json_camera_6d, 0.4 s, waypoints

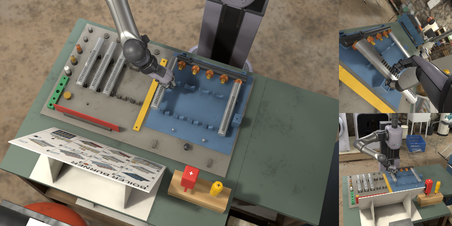R -17 -103 1390, -3 39 92, 94 32 -11, 22, tips 13 21 104, 20 55 105, 5 55 105, -8 35 47. Base. Camera 1344, 3 -39 -92
{"arm": {"position": [-0.017, -0.103, 1.390], "rotation": [0.334, -0.866, 0.373, 0.942, 0.318, -0.106], "gripper": 0.022, "thumb": [0.013, 0.021, 0.104], "index": [0.020, 0.055, 0.105], "middle": [0.005, 0.055, 0.105], "ring": [-0.008, 0.035, 0.047]}, "base": [0.000, 0.000, 0.000]}

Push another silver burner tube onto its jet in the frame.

{"arm": {"position": [0.112, -0.049, 1.373], "rotation": [0.334, -0.864, 0.376, 0.942, 0.316, -0.111], "gripper": 0.007, "thumb": [0.015, 0.043, 0.097], "index": [0.019, 0.044, 0.102], "middle": [0.004, 0.045, 0.101], "ring": [-0.008, 0.036, 0.047]}, "base": [0.000, 0.000, 0.000]}
